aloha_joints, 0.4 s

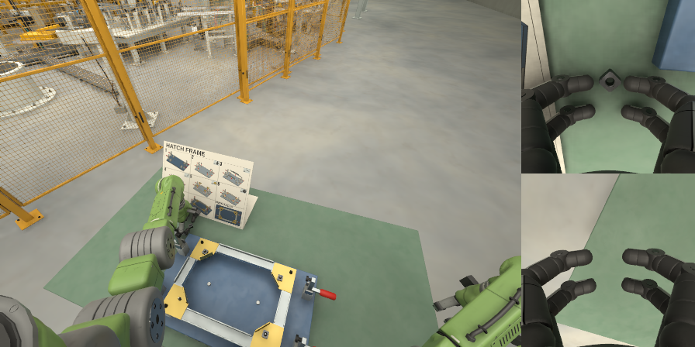R joints 56 -21 66 67 59 -146 -102, 295 -513 990, 0 0 -100, -26 97 0, 29, tips 18 -23 131, 18 22 130, -18 23 130, -18 -22 130. L joints 17 32 25 20 28 -93 -1, 598 359 858, 0 0 -100, -98 20 0, 29, tips 19 23 131, 18 -22 131, -18 -22 131, -18 23 131. Torso joints 827. Base. Camera 115 5 1677, 71 5 -70, 6 -100 0
[0.304, 0.560, 0.444, 0.353, 0.486, -1.621, -0.025, 0.23, 0.019, 0.023, 0.131, 0.018, -0.022, 0.131, -0.018, -0.022, 0.131, -0.018, 0.023, 0.131, 0.979, -0.365, 1.151, 1.165, 1.026, -2.551, -1.788, 0.23, 0.018, -0.023, 0.131, 0.018, 0.022, 0.130, -0.018, 0.023, 0.130, -0.018, -0.022, 0.130, 0.827, 0.000, 0.000, 0.000]

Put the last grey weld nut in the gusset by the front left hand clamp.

[0.303, 0.567, 0.434, 0.350, 0.483, -1.613, -0.028, 0.16, 0.019, 0.017, 0.131, 0.018, -0.017, 0.130, -0.018, -0.017, 0.130, -0.018, 0.018, 0.130, 0.978, -0.365, 1.151, 1.165, 1.026, -2.551, -1.788, 0.23, 0.018, -0.023, 0.131, 0.018, 0.023, 0.130, -0.018, 0.022, 0.130, -0.018, -0.022, 0.130, 0.827, 0.000, 0.000, 0.000]
